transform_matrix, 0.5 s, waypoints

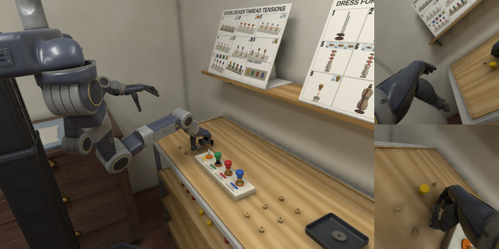R 534 78 19, 0 8 -100, 93 38 3, 15, tips 17 26 105, 17 67 106, 6 44 73, -10 40 65, -21 39 59. L 399 352 201, 50 -1 -87, -87 0 -50, 96, tips 15 12 123, 21 -106 124, 4 -106 125, -13 -107 122, -28 -104 102. Base. Camera 93 -819 589, 36 84 -41, 90 -43 -8
right matrix: -0.377 0.926 -0.001 0.534 0.923 0.376 0.082 0.078 0.076 0.030 -0.997 0.019; gripper: 0.015; thumb: 0.017 0.026 0.105; index: 0.017 0.067 0.106; middle: 0.006 0.044 0.073; ring: -0.010 0.040 0.065; little: -0.021 0.039 0.059
left matrix: -0.004 -0.867 0.499 0.399 -1.000 0.002 -0.005 0.352 0.003 -0.499 -0.867 0.201; gripper: 0.096; thumb: 0.015 0.012 0.123; index: 0.021 -0.106 0.124; middle: 0.004 -0.106 0.125; ring: -0.013 -0.107 0.122; little: -0.028 -0.104 0.102
base: 0.000 0.000 0.000

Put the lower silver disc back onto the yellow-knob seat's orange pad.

right matrix: -0.378 0.926 -0.001 0.534 0.923 0.377 0.082 0.078 0.076 0.031 -0.997 0.017; gripper: 0.018; thumb: 0.017 0.024 0.106; index: 0.017 0.069 0.107; middle: 0.006 0.044 0.075; little: -0.021 0.039 0.060
left matrix: -0.004 -0.867 0.499 0.399 -1.000 0.003 -0.004 0.352 0.002 -0.499 -0.867 0.201
